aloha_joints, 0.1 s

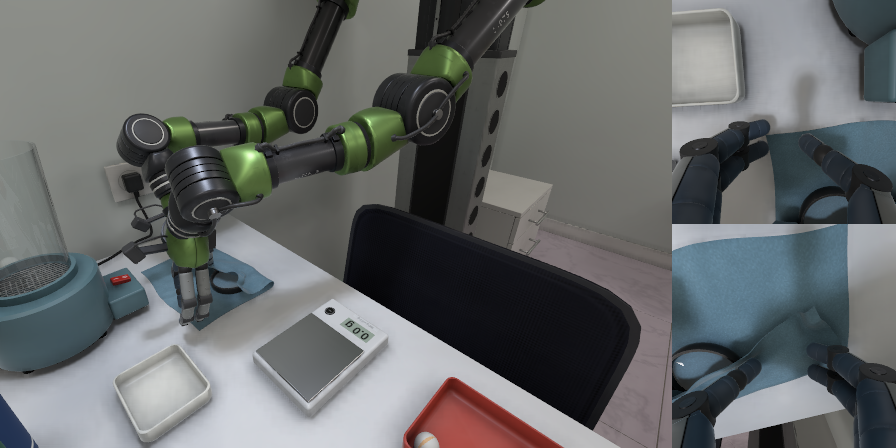R joints 0 27 68 35 -99 105, 594 -169 799, -20 -9 -98, -11 -99 11, 44, tips 0 -31 145, 12 30 147, -12 30 147. L joints -18 39 46 37 -73 86, 694 -31 798, 21 1 -98, -18 -98 -5, 28, tips 0 23 145, 12 -22 147, -12 -22 147. Torso joints 609. Base. Camera 844 430 1181, -65 -59 -47, -67 74 0
[-0.310, 0.689, 0.805, 0.651, -1.272, 1.499, 0.22, 0.000, 0.023, 0.145, 0.012, -0.022, 0.147, -0.012, -0.022, 0.147, -0.002, 0.474, 1.182, 0.614, -1.724, 1.836, 0.35, 0.000, -0.031, 0.145, 0.012, 0.030, 0.147, -0.012, 0.030, 0.147, 0.609, 0.000, 0.000, 0.000]

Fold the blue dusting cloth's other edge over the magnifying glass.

[-0.310, 0.689, 0.805, 0.652, -1.272, 1.499, 0.22, 0.000, 0.023, 0.145, 0.012, -0.022, 0.146, -0.012, -0.021, 0.146, 0.013, 0.545, 1.062, 0.614, -1.688, 1.771, 0.31, 0.000, -0.028, 0.145, 0.012, 0.027, 0.147, -0.012, 0.027, 0.147, 0.609, 0.000, 0.000, 0.000]
